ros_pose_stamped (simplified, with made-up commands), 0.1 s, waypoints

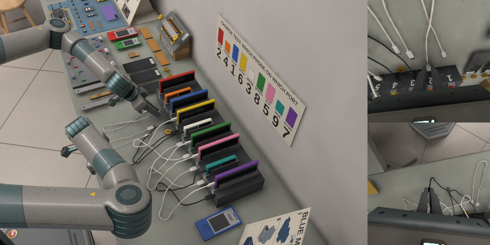R 475 -114 102, 25 -9 -97, 33 94 0, 7. L 724 171 37, 54 0 -84, -1 100 0, 15. Base. Camera 435 -801 1122, 26 60 -75, 92 -40 0
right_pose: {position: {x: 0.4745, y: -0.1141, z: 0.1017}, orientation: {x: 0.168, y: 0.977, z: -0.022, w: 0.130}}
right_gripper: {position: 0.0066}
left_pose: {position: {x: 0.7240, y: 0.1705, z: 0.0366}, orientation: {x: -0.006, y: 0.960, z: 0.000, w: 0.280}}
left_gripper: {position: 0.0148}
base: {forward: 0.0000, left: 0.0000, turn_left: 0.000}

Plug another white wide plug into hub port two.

right_pose: {position: {x: 0.4745, y: -0.1134, z: 0.1022}, orientation: {x: 0.168, y: 0.977, z: -0.022, w: 0.130}}
right_gripper: {position: 0.0000}
left_pose: {position: {x: 0.7273, y: 0.1730, z: 0.0373}, orientation: {x: -0.006, y: 0.960, z: 0.000, w: 0.280}}
left_gripper: {position: 0.0000}
base: {forward: -0.0001, left: 0.0002, turn_left: 0.000}
